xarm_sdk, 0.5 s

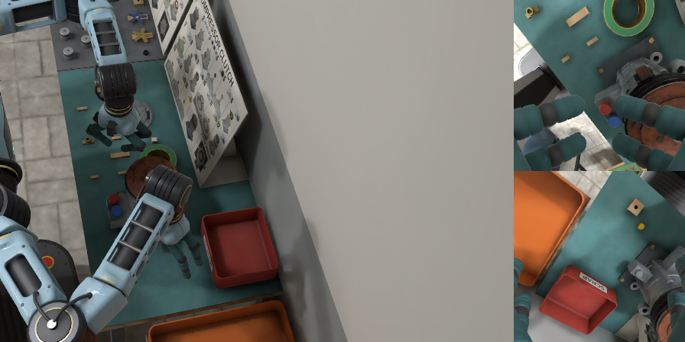R 368 -315 237, 0 0 -100, -51 86 0, 112, tips 19 -74 126, 19 74 126, -19 74 126, -19 -74 126. L 351 -23 205, 0 1 -100, 79 -61 0, 21, tips 19 18 108, 19 -19 108, -19 -19 108, -19 19 108. Base. Camera 135 -960 1553, 30 48 -82, 93 -35 13
right.set_servo_cartesian([368.4, -314.9, 236.8, -179.9, 0.0, -149.6])
right.set_gripper_position(850)
right.move_thumb(18.5, -74.2, 126.2)
right.move_index(18.6, 73.7, 126.2)
right.move_middle(-18.6, 74.1, 126.4)
right.move_ring(-18.6, -73.8, 126.2)
left.set_servo_cartesian([351.2, -22.5, 204.8, -179.9, -0.3, 52.1])
left.set_gripper_position(159)
left.move_thumb(18.6, 18.5, 108.4)
left.move_index(18.6, -18.6, 108.0)
left.move_middle(-18.6, -18.5, 108.3)
left.move_ring(-18.6, 18.7, 108.2)
base.move(0.0, 0.0, 0.0)

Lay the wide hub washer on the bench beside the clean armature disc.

right.set_servo_cartesian([368.5, -315.0, 236.7, -180.0, 0.0, -149.5])
right.move_thumb(18.5, -74.7, 125.8)
right.move_index(18.6, 74.2, 125.6)
right.move_middle(-18.6, 73.9, 125.8)
right.move_ring(-18.6, -74.1, 126.0)
left.set_servo_cartesian([362.6, -61.8, 218.4, -179.9, 0.0, 9.9])
left.set_gripper_position(179)
left.move_thumb(18.6, 20.0, 109.5)
left.move_index(18.6, -19.9, 109.3)
left.move_middle(-18.6, -20.0, 109.6)
left.move_ring(-18.6, 20.0, 109.5)
base.move(-0.1, 0.1, 0.0)
